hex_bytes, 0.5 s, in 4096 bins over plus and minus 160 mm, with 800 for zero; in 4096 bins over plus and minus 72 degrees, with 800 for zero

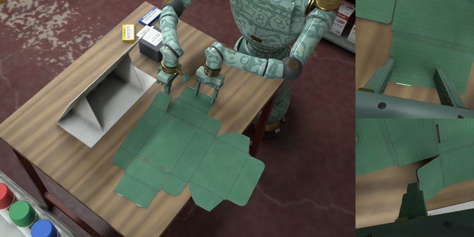R -35 1405 1060, -9 99 -13, -51 -16 -85, 0. L 120 1442 1057, -18 93 -31, -86 0 51, 68. Base. Camera 1459, 0 84 55, 100 -1 0

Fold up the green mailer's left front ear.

8049A87D56567FD800FFF80080080080080080061F800800800
